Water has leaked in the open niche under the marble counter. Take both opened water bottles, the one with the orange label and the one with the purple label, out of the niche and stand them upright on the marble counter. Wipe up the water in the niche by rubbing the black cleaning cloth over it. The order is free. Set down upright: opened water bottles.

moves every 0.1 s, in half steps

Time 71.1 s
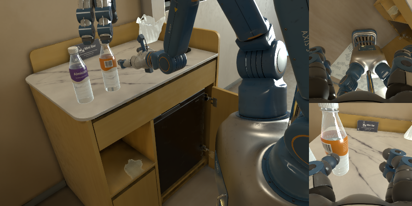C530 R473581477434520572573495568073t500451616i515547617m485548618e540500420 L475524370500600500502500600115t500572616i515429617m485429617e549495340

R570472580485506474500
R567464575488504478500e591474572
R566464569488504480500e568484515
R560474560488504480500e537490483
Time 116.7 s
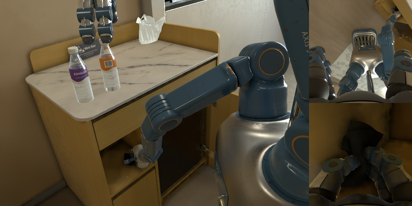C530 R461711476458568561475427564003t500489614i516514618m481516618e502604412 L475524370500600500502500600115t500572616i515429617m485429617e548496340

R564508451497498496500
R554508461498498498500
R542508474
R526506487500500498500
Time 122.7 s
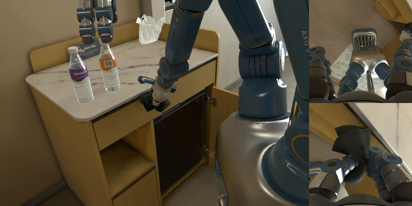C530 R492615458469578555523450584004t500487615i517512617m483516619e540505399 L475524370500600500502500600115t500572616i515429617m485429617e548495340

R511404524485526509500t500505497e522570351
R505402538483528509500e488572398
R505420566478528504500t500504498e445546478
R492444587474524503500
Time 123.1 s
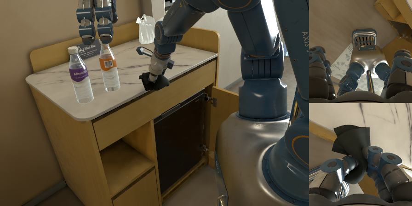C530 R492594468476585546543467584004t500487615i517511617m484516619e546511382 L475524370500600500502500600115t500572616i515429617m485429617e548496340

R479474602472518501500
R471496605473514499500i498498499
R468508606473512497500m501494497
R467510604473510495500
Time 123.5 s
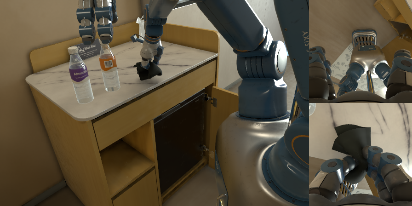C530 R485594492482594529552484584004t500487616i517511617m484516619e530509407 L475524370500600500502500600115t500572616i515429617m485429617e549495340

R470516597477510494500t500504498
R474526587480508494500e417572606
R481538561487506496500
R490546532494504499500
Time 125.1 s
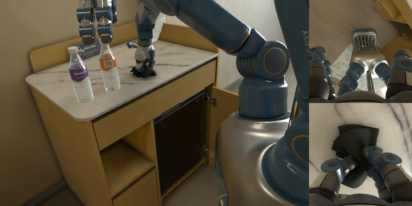C530 R478606509488598516556493583003t500487615i517511616m484515619e515521433 L475524370500600500502500600115t500572616i515429617m485429617e549495340

Rt500503498i498500499m500495497
Rt500491501i498511502m500506499
Rt500480501i498519502m500516500
Rt500478501i498522502m501518500
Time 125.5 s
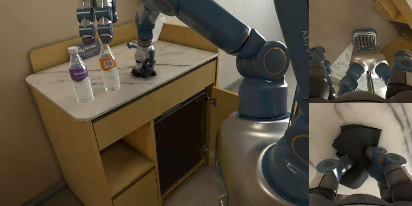C530 R478607509488598516556493583021t500478616i516520618m484522618e515521433 L475524370500600500502500600115t500572616i515429617m485429617e549495340

Rt500479500i498519500m501518499
Rt500483499i499516499m501518498
Rt500490499i500509499m500510499
Ri500505500m500504500
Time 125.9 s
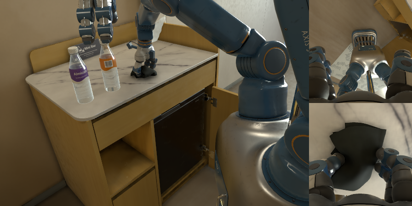C530 R479607509488598516556493583055t500460615i515537617m485539617e515521433 L475524370500600500502500600115t500572616i515429617m485429617e549495340

Rt500497500
Rt500499500i500499500
Rt500504500i500497500m500498500
Rt500508499i500494499m500495499
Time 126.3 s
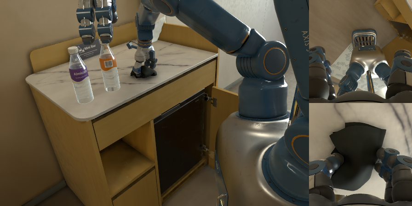C530 R479607509488598516556493583056t500459615i515537617m485538617e515521433 L475524370500600500502500600115t500572616i515429617m485429617e549495340

Rt500510499i500493499m500493499
hold
Rt500504500
Ri500497500m500498500
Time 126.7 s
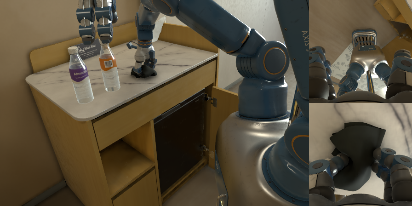C530 R479607509488598516556493583041t500468615i515531617m485532616e515521433 L475524370500600500502500600115t500572616i515429617m485429617e549495340

hold
Rt500500501
Rm500500501
Rt500499501i500500501
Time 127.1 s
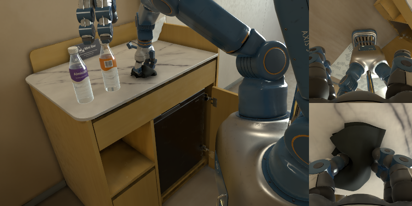C530 R479607509488598516556493583040t500468616i515529617m485532617e515521433 L475524370500600500502500600115t500572616i515429617m485429617e549495340

hold
R504498497
R504496497m500499500
Rt500501500
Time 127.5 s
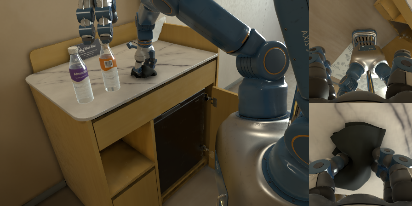C530 R479607509488598516556493583041t500467616i515529618m485532617e515521433 L475524370500600500502500600115t500572616i515429617m485429617e549495340

hold
Ri500499500
R504498499
R504486497t500495501i500505501m500505501
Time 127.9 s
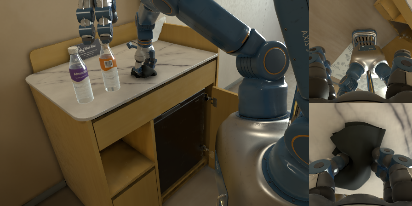C530 R479606509488598516556493583040t500468616i515529618m485531617e515520433 L474524370500600500502500600115t500572616i515429617m485429617e549495340

R507468495t500485501i500516501m500514501
R510444490t500479500i500522500m500520500
R515426485i500520499m500518499
R526416475m500512499e508490466
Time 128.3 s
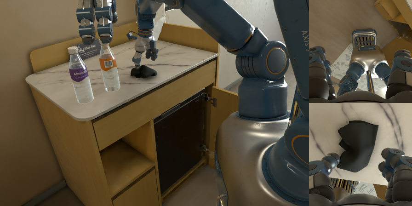C530 R481593506488598516556493583076t500450617i515548618m485548618e519515430 L475524370500600500502500600115t500572616i515429617m485429617e549495340

R536414465i500507499
R541418459
R543428459
R534446467
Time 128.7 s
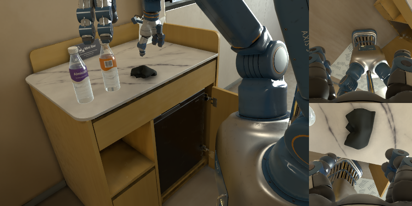C530 R488579499487598516556493583083t500447616i515552618m485552617e529507420 L475524370500600500502500600115t500572616i515429617m485429617e549495340

R522466479
R512484489
hold
hold
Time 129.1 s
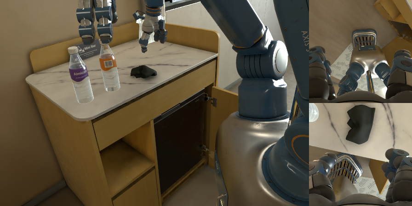C530 R491574496488598516556493583083t500447616i515552617m485552617e532505416 L475524370500600500502500600115t500572616i515429617m485429617e549495340

hold
hold
hold
hold
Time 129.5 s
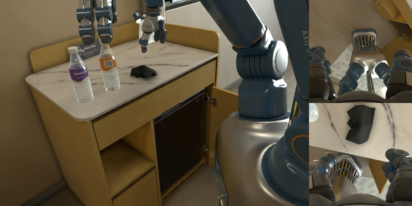C530 R491574496488598516556493583083t500447616i515552617m485552617e532505417 L475524370500600500502500600115t500572616i515429617m485429617e549495340

hold
hold
hold
hold
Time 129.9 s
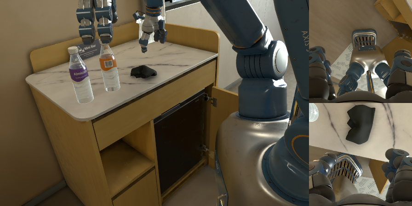C530 R491574496488598516556493583083t500447616i515552617m485552617e532505417 L475524370500600500502500600115t500572616i515429617m485429617e549495340

hold
hold
hold
hold
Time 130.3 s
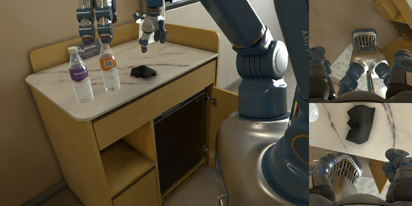C530 R491574496488598516556493583083t500447616i515552617m485552617e532505417 L475524370500600500502500600115t500572616i515429617m485429617e549495340

done
